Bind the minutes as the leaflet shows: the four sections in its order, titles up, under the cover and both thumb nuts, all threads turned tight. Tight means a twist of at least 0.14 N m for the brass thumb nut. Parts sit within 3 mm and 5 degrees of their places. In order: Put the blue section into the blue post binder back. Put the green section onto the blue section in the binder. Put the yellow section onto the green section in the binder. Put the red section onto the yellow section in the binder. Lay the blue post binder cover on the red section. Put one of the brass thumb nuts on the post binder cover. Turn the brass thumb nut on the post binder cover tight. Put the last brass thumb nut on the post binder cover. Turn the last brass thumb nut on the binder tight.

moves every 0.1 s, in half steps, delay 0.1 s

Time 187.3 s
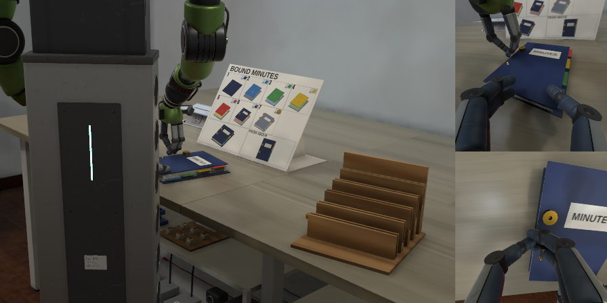C517 R460629703502600496557495418000t500499643i512502645m488502645e487536614 L453629664550540577579515440049t500534646i512467647m488467647e371536597

Rt500497501i500501501m500502501
Ri500501500
hold
hold
hold
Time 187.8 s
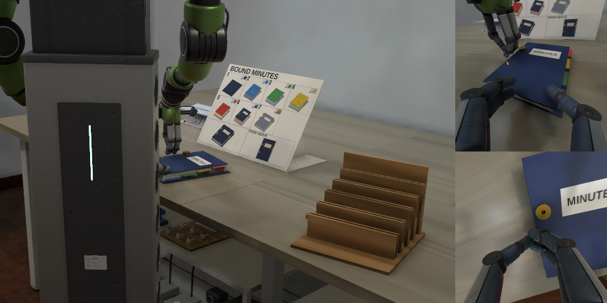C517 R459629704501600498540498409000t500496644i512504646m488504646e487536613 L453629664550540577579515440049t500534646i512467647m488467647e371536597

R504498498t500498500i500501500m500502500
R504496498t500492501i500508501m500508501 Lt500512501
Rt500484501i500516501m500515501
R501496497t500482501i500518501m500516501
Rt500488501 Lt500512500
R499498498500498500500i500506500m500506500
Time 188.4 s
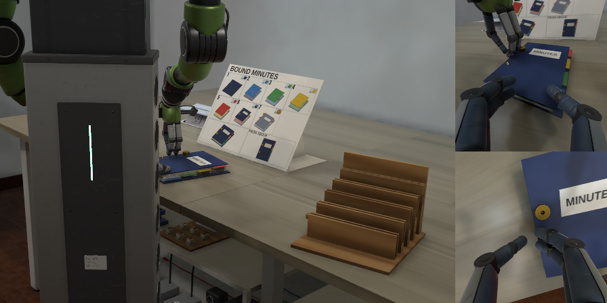C517 R460629704501600498540498409022t500480645i512519647m488518647e487536613 L453629664550540577579515440050t500534646i512467647m488467647e371536597

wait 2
R502500499t500501500i500499500m500500499 Lt500509501
Rm500499500
Lt500508501
hold
R502498499500498500500 Lt500507501
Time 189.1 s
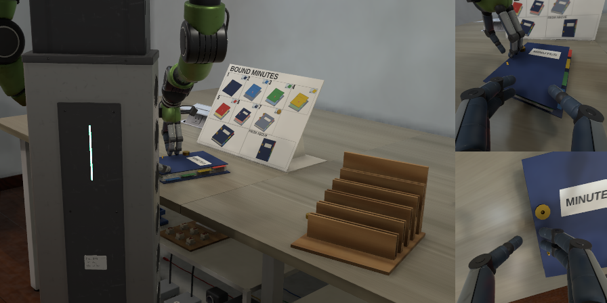C517 R459629704501600498541498409027t500478645i512521647m488521647e487536613 L453629664551540577579515440052t500536645i512467647m488467647e371536597

R502488499500486500500
R502480499500472500500
R508476498500448500500 Lt500506501
R514480497500428500500
R521486498500410500500
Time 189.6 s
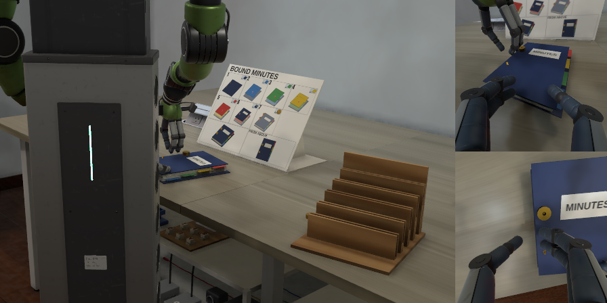C517 R461626703502600498565497424027t500478645i512521647m488521647e487537613 L453629664551540576579515440051t500536646i512467647m488467647e371536597

R525492500501398502500 Lt500506501
R528496501501392502500
R530498502501390502500 Lt500505501
R530498502501390502500
R531498499499392503500
